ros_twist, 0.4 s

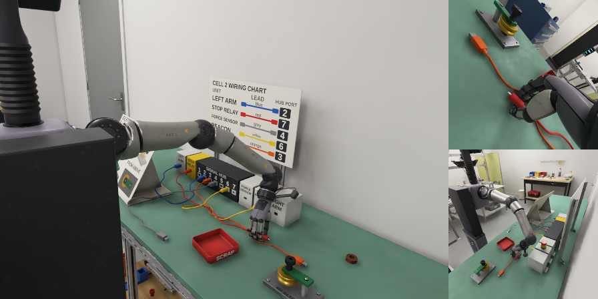R -94 -587 13, -11 -2 -99, -28 96 1, 26, tips 12 20 104, 18 59 106, 4 58 105, -10 59 101. Base. Camera -658 47 585, 74 -60 -32, -62 -79 4

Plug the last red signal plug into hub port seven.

twist: {linear: {x: 0.001, y: -0.001, z: 0.001}, angular: {x: 0.00, y: 0.00, z: 0.00}}
gripper: {position: 0.011}
thumb: {thumb_x: 0.000, thumb_y: 0.013, thumb_z: 0.000}
index: {index_x: 0.000, index_y: -0.015, index_z: 0.000}
middle: {middle_x: 0.000, middle_y: -0.013, middle_z: 0.000}
ring: {ring_x: 0.000, ring_y: -0.013, ring_z: 0.000}
cmd_vel: {linear: {x: 0.000, y: 0.000}, angular: {z: 0.000}}
